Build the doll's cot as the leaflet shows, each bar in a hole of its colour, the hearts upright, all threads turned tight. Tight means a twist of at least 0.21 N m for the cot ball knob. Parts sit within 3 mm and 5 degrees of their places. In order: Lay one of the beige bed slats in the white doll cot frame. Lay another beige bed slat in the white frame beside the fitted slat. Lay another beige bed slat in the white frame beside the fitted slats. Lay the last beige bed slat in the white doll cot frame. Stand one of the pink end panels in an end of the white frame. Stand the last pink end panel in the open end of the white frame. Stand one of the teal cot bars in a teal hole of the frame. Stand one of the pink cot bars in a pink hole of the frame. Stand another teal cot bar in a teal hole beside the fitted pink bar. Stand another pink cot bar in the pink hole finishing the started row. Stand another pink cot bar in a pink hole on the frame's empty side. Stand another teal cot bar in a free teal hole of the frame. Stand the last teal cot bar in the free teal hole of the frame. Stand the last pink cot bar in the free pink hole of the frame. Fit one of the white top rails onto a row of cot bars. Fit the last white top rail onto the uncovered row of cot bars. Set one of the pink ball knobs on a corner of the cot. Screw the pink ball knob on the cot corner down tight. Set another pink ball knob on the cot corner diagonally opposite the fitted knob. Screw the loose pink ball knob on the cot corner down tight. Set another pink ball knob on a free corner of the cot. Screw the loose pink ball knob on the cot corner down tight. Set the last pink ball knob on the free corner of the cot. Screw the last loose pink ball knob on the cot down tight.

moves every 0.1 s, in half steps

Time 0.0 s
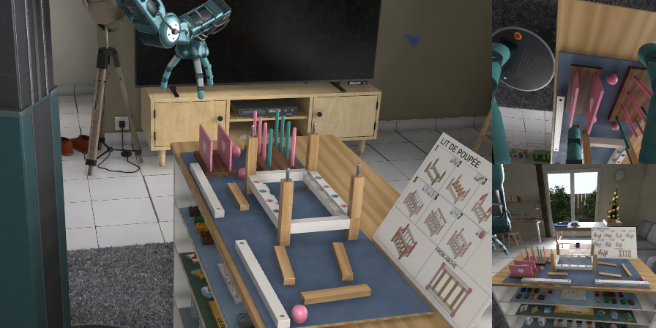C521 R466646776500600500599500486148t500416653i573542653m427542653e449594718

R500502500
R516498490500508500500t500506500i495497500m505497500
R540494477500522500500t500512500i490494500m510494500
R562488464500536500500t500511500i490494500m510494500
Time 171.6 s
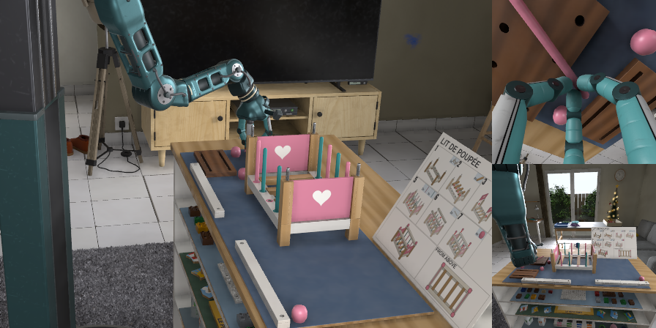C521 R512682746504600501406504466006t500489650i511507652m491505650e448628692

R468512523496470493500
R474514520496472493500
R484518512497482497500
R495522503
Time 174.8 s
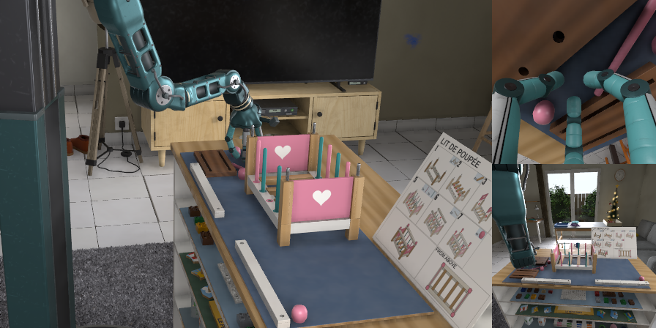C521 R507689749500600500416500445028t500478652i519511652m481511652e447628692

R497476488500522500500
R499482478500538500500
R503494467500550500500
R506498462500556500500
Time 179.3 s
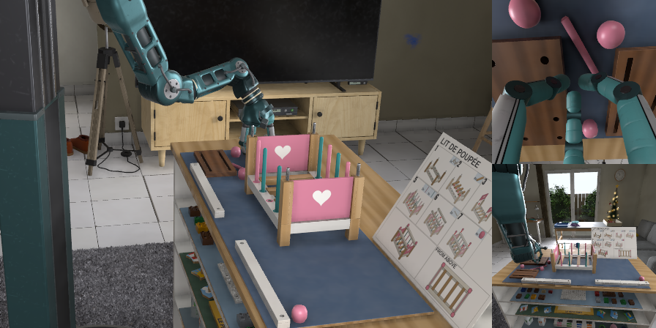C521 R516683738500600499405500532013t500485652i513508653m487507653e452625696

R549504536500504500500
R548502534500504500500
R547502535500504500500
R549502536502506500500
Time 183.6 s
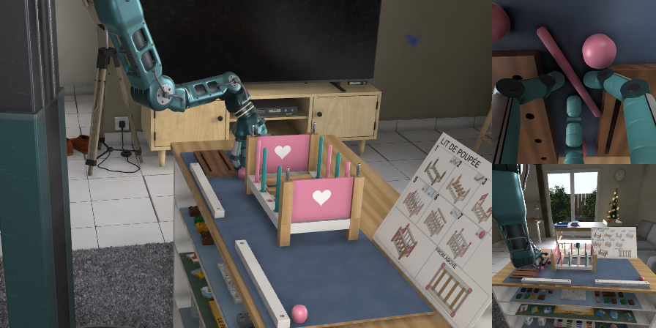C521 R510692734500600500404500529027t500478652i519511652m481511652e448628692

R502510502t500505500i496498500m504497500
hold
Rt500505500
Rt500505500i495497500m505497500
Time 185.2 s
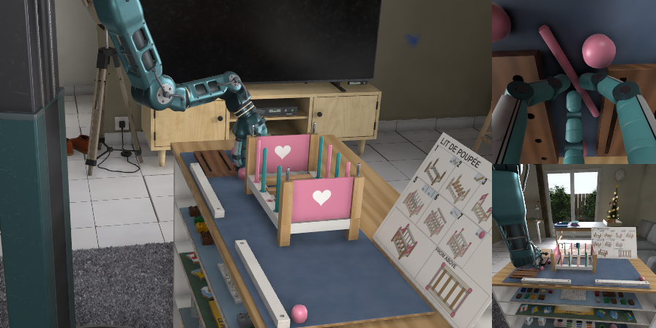C521 R510692734500600500404500529013t500486653i513508654m487507653e448628692

Rt500501500i495497499
hold
R503506503i494497498m499501500
R503500503
R502492502m500500499
R502486500i495497497
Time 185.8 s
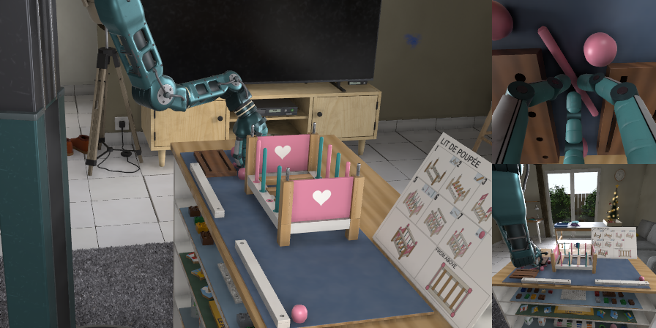C521 R511691734500600500404500529011t500486653i510506653m486508653e448628692

R500482498i498499498m501499499
R498482500i502501500
R500488500i504502502m501499500
R502496500i503502501
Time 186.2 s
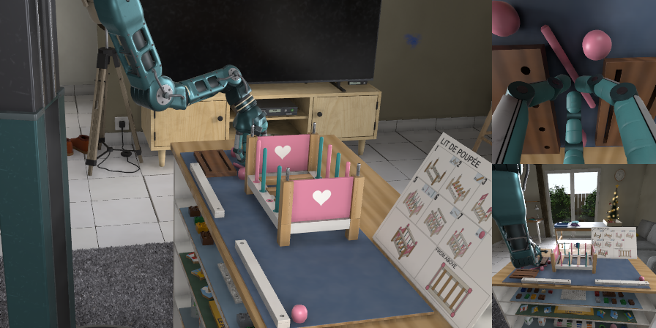C521 R510687734500600500404500529009t500487653i509505651m487507653e448628692

R502500500
hold
hold
hold
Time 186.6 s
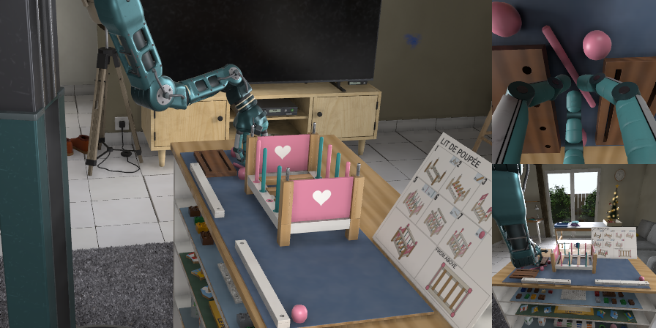C521 R511687734500600500404500529010t500487653i511506652m488507653e448628692

hold
R499504504t500498500i502501501m499501500
R498506509500502500500t500492500i507504500m494504500
R496508511500504500500
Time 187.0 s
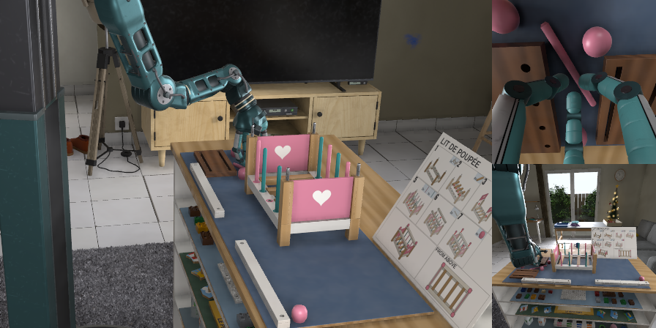C521 R510687735500600500405500530015t500484653i513508653m487508653e448628692

R496506509500504500500i505503500
hold
R500504502
R500512500
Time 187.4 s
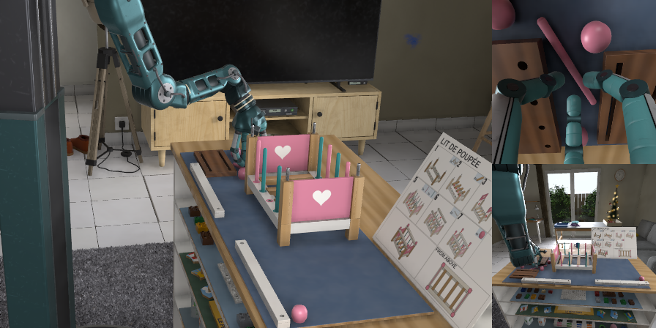C521 R510688736500600500405500531025t500479653i518510652m482510653e448627693

R500518500
R500520500
R500518500
R500516500
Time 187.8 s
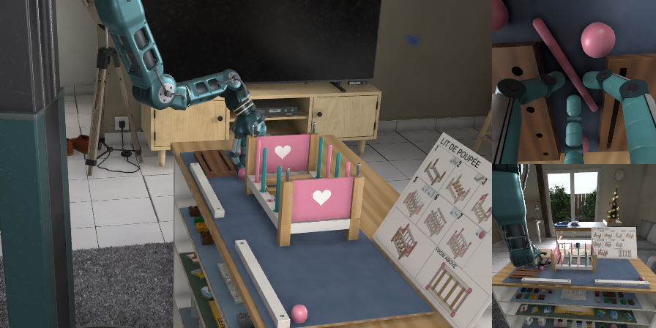C521 R510692736500600500405500531025t500479653i518510652m482510653e448627693

R502514500
hold
R500506500
hold
Rt500499500
Rt500503500i498499500m502499500
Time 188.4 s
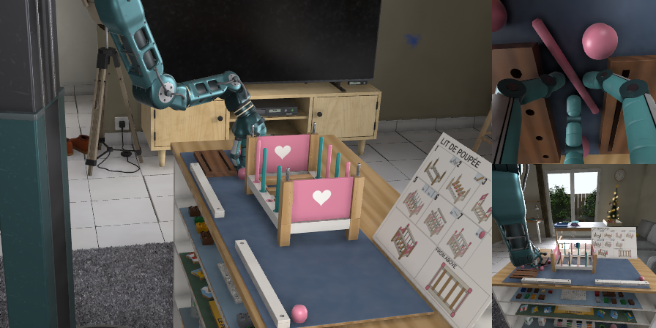C521 R510692736500600500405500531025t500479652i518510652m482510652e448627694

Rt500505500i496498500m504498500
hold
Rt500505500i495497500m505497500
Rt500501500i497498500m502499500
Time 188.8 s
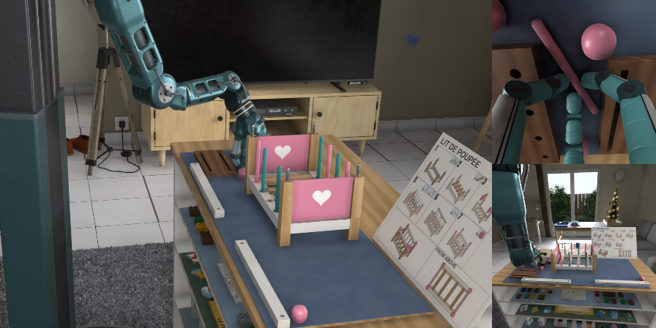C521 R510692736500600500405500531016t500485653i516509653m486508653e449627694

R502506502t500504498i494497497m505497497
Rt500506497i491495496m507496496
hold
hold
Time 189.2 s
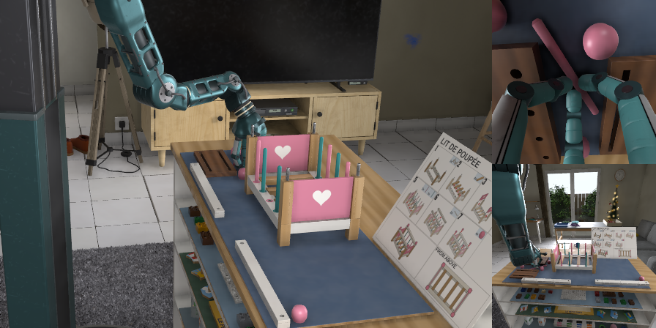C521 R510693736500600500405500531008t500489650i513507652m491505650e449627694

hold
hold
hold
hold
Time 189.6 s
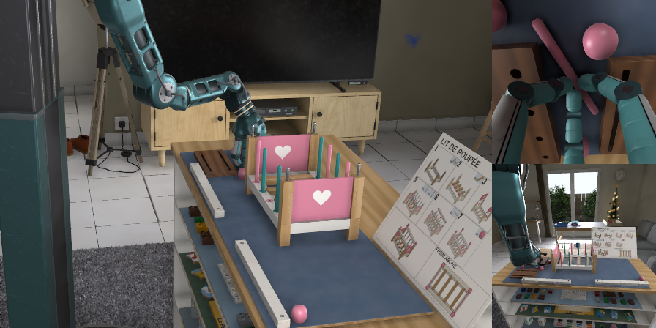C521 R510693736500600500405500531007t500490650i513507652m491505650e449627694

R500504498500502500500
R499504494500506500500
R500504490500510500500
R501504485500512500500
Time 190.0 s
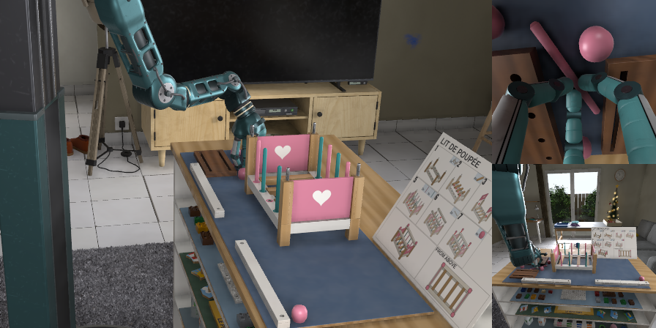C521 R510692735500600500407500536007t500490650i513507652m491505650e448627693

R500504482498512500500t500501500
R498504482498514500500
R499506486500512500500
R500506490500508500500
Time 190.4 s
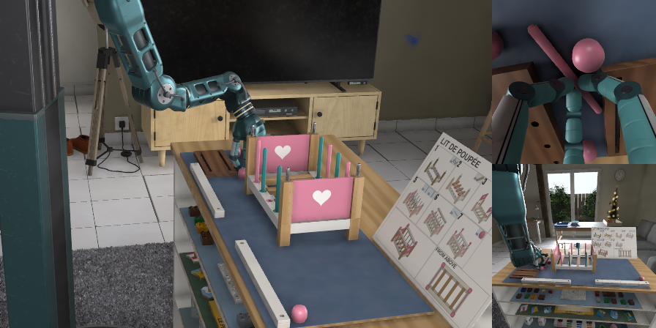C521 R510692732500600500410500544006t500491650i513507652m492505650e448628692

R500506492
R501506494500502500500
hold
hold
hold
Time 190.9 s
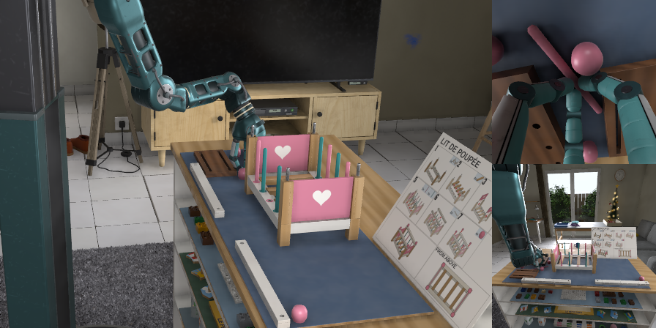C521 R510692731500600500411500546006t500491650i513507652m492505650e448628692

Rt500498501i496498498m499500500
Rt500493502i501500500m495503502
Rt500490503i503502501m492505503
Rt500490503i504502501
Rt500493502
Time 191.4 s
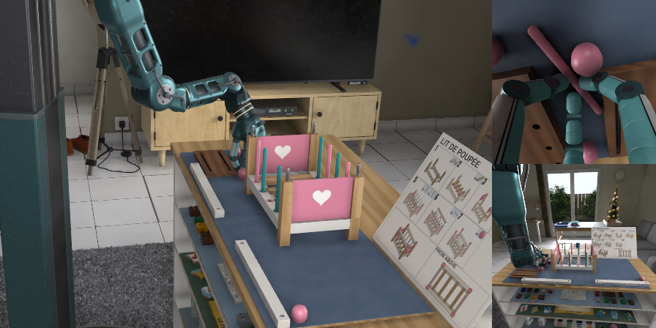C521 R510693731500600500411500546016t500483652i514508652m485508652e448628692

Rt500494501i504502501
R500504500i505503501m498501501
hold
Rt500497501i505503501m498501500
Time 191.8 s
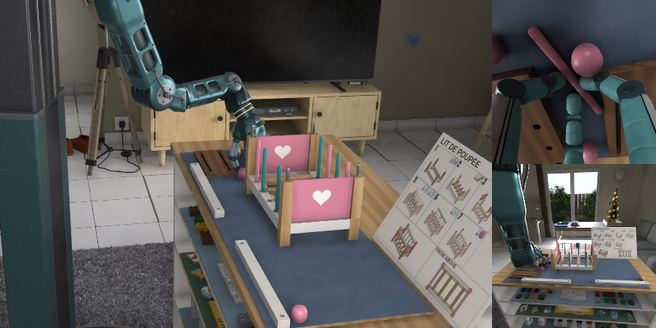C521 R510692731500600500411500546021t500479652i515509651m484509652e448628692

Ri505503502
R500496500m498501501
R498486500t500499501i506503502m499500500
R500474500t500503499i499499499m503498499
R500464502i498499500m501500500
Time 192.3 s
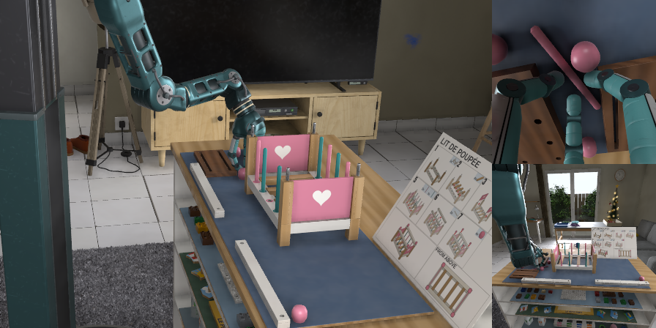C521 R510689731500600500411500546025t500478653i519511653m483510652e448628692

R502456508
R501454514t500501500i499500500
R501460514
R501470512
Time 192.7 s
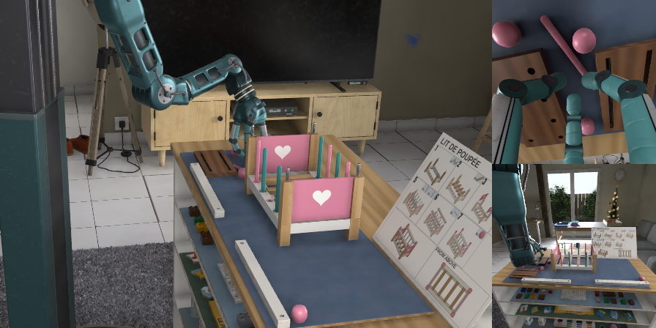C521 R510680733500600500411500546022t500481652i517510653m484509653e448627693

R502484508
R501494504
hold
hold
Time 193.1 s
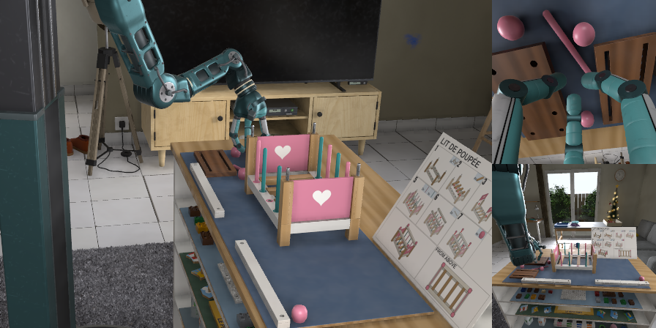C521 R510677734500600500411500546021t500481652i516510652m484509653e449627694

hold
Rt500497501i503502501m497502501
Rt500484504i516509505m483510505
Rt500464507i528516506m469518505
Rt500448501i546526500m462522502
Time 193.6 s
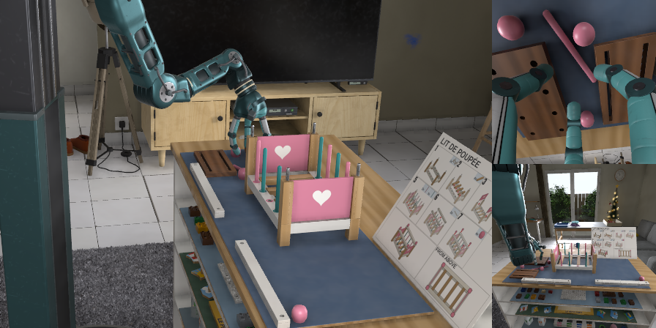C521 R510677734500600500411500546055t500464657i531518657m468518657e449627694

Rt500460498i535520498m461522496
Rt500474495i523513496m472516494
Rt500486496i515509496m483510495
hold
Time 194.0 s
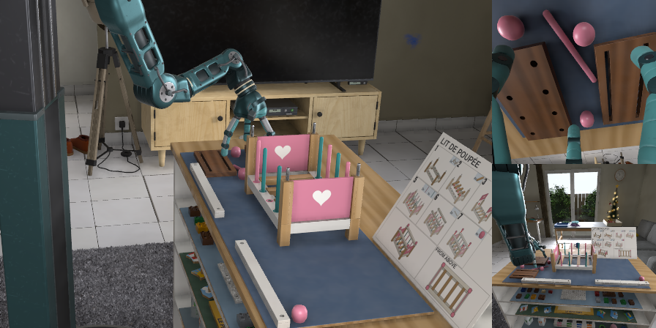C521 R510677734500600500411500546146t500418654i569540654m429541653e449627694

Rt500497499
Rt500498499i502501499
hold
R504498501502512498500t500508499i495497499m505497500
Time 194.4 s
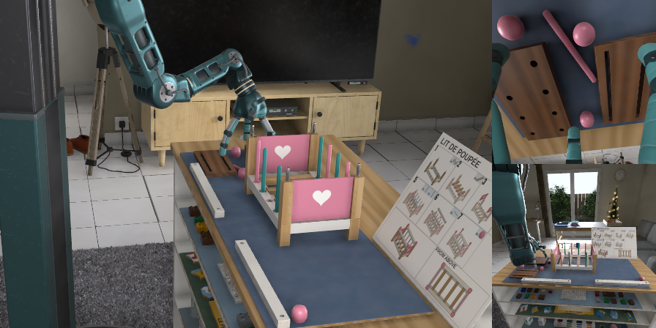C521 R510677734500600500411500546148t500416653i573542653m427542653e449627694

R509494502506532490500t500513500i491495500m510494500
R513492501512546487500t500512500i491495500m510494500
R515492503515552486500t500508500i491495500m509495500
R517492502517556486500t500505500i491495500m510495500
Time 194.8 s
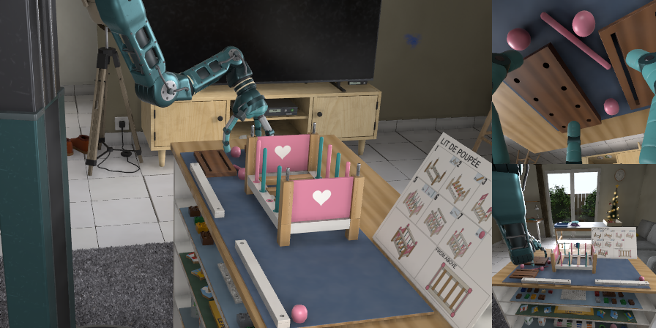C521 R513674735511599508433502574123t500431653i561535653m440535653e450626695

R515492503520556487500t500504500i491495500m510494500
R515492501522554489500t500505500i491495500m510495500
R515492501523554491500t500507500i491495500m510494500
R515492503527552490500t500508500i491495500m510494500
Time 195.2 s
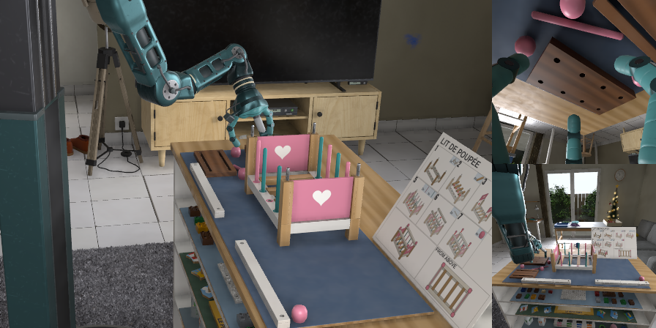C521 R516672735525595517469491595100t500438653i550529653m452528653e451626696

R515492503530552489500t500508500i491495500m510494500
R515492501534550488500t500508500i490494500m510494496
R515492501536550488500t500508500i490494496m510494491
R515492501539548491500t500508499i490494490m510494487
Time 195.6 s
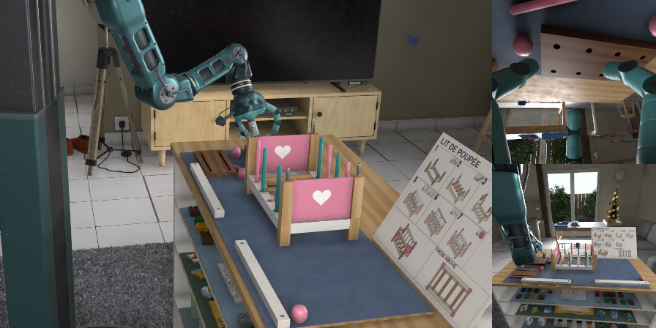C521 R520670736541586529504467594073t500448653i537522651m466520647e450627692

R515494503543548493500t500510499i490494486m510494488
R517492502542546497500t500512493i490494488m510494493
R517492502538544504500t500512490i490494493m509495497
R511502502533542511500t500512486i492495497m502499499
